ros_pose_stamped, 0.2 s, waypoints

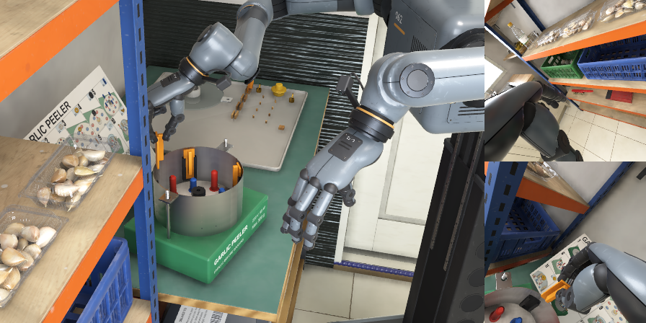R 639 -10 274, 11 1 -99, 99 10 11, 9, tips 16 35 123, 25 60 124, 6 60 125, -14 42 56. L 428 432 384, -1 0 -100, -87 -50 1, 96, tips 17 13 122, 29 -106 123, 6 -107 125, -18 -107 121. Base. Camera 691 1153 958, -16 -83 -54, -98 17 3
right_pose: {position: {x: 0.6389, y: -0.0105, z: 0.2741}, orientation: {x: 0.669, y: 0.742, z: 0.040, w: 0.035}}
right_gripper: {position: 0.0086}
right_thumb: {thumb_x: 0.0162, thumb_y: 0.0348, thumb_z: 0.1230}
right_index: {index_x: 0.0247, index_y: 0.0600, index_z: 0.1240}
right_middle: {middle_x: 0.0056, middle_y: 0.0599, middle_z: 0.1246}
right_ring: {ring_x: -0.0135, ring_y: 0.0424, ring_z: 0.0565}
left_pose: {position: {x: 0.4279, y: 0.4316, z: 0.3835}, orientation: {x: 0.866, y: -0.501, z: -0.001, w: 0.004}}
left_gripper: {position: 0.0960}
left_thumb: {thumb_x: 0.0169, thumb_y: 0.0126, thumb_z: 0.1220}
left_index: {index_x: 0.0291, index_y: -0.1060, index_z: 0.1235}
left_middle: {middle_x: 0.0056, middle_y: -0.1069, middle_z: 0.1246}
left_ring: {ring_x: -0.0180, ring_y: -0.1070, ring_z: 0.1210}
base: {forward: 0.0000, left: 0.0000, turn_left: 0.000}

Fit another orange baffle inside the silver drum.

right_pose: {position: {x: 0.6436, y: 0.0009, z: 0.2699}, orientation: {x: 0.666, y: 0.744, z: 0.041, w: 0.035}}
right_gripper: {position: 0.0000}
right_thumb: {thumb_x: 0.0214, thumb_y: 0.0683, thumb_z: 0.1064}
right_index: {index_x: 0.0237, index_y: 0.0442, index_z: 0.1174}
right_middle: {middle_x: 0.0056, middle_y: 0.0421, middle_z: 0.1157}
right_ring: {ring_x: -0.0133, ring_y: 0.0416, ring_z: 0.0569}
left_pose: {position: {x: 0.4273, y: 0.4308, z: 0.3841}, orientation: {x: 0.865, y: -0.502, z: -0.001, w: 0.004}}
base: {forward: 0.0000, left: 0.0000, turn_left: -0.001}
